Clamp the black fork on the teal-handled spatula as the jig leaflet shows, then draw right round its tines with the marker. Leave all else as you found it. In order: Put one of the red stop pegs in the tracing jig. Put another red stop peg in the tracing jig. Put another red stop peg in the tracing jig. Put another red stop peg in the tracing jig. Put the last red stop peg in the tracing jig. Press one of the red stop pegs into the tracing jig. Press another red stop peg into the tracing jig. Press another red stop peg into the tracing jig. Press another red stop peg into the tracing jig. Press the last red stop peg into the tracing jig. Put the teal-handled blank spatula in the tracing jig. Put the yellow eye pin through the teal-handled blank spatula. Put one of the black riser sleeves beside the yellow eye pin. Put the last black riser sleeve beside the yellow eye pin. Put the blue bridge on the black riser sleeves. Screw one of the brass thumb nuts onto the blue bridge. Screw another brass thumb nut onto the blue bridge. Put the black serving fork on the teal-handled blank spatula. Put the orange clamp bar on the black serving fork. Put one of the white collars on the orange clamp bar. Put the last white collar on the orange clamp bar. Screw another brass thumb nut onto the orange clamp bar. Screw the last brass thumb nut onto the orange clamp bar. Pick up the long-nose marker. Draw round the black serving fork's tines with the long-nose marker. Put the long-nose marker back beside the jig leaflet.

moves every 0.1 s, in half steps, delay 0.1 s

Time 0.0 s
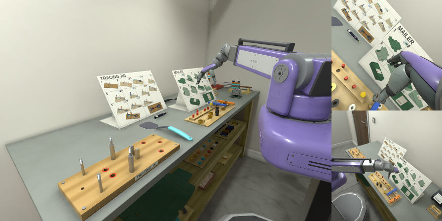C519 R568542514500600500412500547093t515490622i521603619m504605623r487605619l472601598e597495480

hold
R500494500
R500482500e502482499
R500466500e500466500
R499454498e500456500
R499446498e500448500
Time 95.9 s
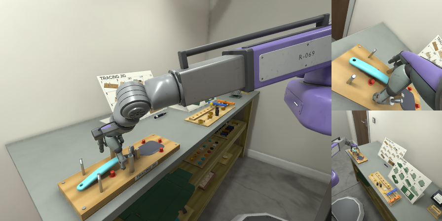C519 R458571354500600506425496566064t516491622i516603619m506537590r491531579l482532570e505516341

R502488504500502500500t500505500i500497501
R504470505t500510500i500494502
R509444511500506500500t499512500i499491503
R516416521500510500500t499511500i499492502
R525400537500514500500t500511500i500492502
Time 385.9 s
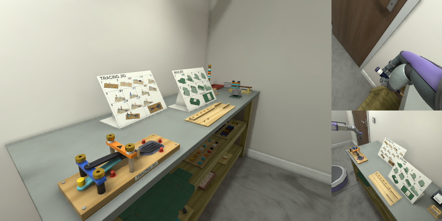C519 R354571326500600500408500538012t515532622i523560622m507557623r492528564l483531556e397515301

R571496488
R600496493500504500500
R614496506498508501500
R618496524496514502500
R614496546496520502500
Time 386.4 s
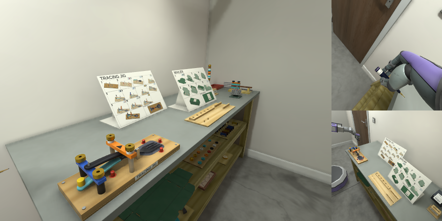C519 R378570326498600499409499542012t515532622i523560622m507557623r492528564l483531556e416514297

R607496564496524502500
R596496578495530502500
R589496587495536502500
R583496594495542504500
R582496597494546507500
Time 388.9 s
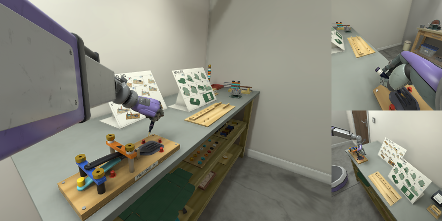C519 R490558404516582555598491485012t515532622i524560622m506556622r492528564l483531556e457516351

R551494501512560493500
R533498501508542494500
R517500499503524497500
R506498499
hold
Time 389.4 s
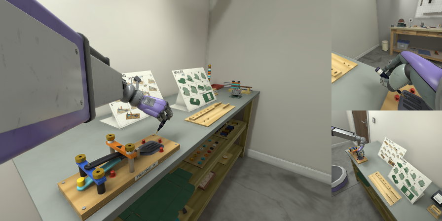C519 R501557404541577549584489447012t515532622i524560622m506556622r492528564l483531556e458519366

hold
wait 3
Rt499516494
hold
hold
hold
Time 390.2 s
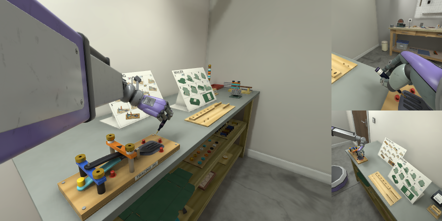C519 R501557404541577549584489447012t515532622i524560622m506556622r492528564l483531556e458519367

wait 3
R498498496
hold
R499498498
hold
hold
R487504490502500499500
R472512482503500497500
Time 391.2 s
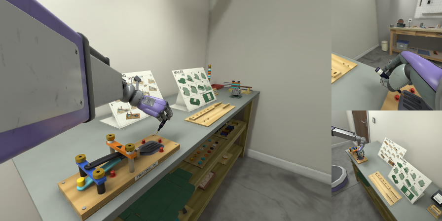C519 R501557404541577549584489447012t515532622i524560622m506556622r492528564l483531556e458519367

R462516478505500496500
R458518475505500496500
R457520473505500496500
R460520474
R472516482502500499500
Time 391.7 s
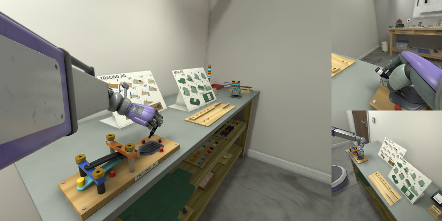C519 R490562398544573552584488447012t515532622i524560622m506556622r492528564l483531556e449525361

R485514491
R495510498
R501506502
R503502501
R502500499
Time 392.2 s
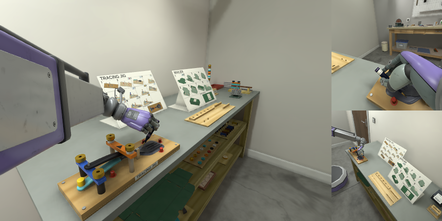C519 R488565397544573553584488446012t515532622i524560622m506556622r492528564l483531556e445528359

Rt501516495i499496499m500491496
hold
R500498500502500499500
hold
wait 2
R506500499
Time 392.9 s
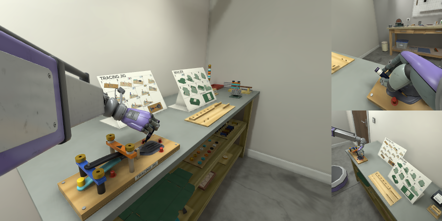C519 R488566397545572553584488446012t515532623i523560622m507556622r492528564l483531556e446529359

R514500502
R516500506
R513498510499498498500
R513498510501498497500
R513496510505500496500
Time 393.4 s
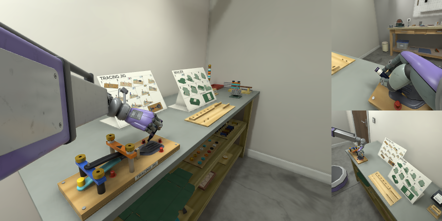C519 R491566399545572553584487447012t515532623i523560622m507556622r492528564l483531556e448529360

R513494510508500494500
R512492508510500493500
R512492508511500491500
R510492507511500491500
R510492507509500491500
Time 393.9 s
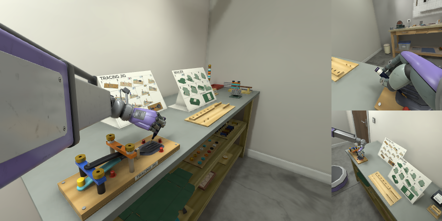C519 R494564401549565558583486446012t515532623i523560622m507556622r492528564l483531556e450531361

R509494505508500494500
R506496504507500495500
R506496504
R506498504
R506498504
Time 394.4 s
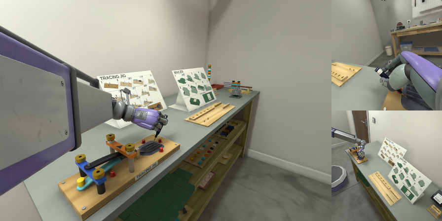C519 R497563403552559562582485445012t515532623i523560622m507556622r492528564l483531556e450533362

hold
R504498498
R506498493
R508498492
R508498492
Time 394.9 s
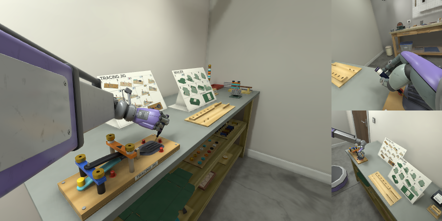C519 R498563403552560562582485445012t516532623i523560622m507556622r492528564l483531556e452533362

R506498493
R501498493
R499498494
R498496495
R498492495
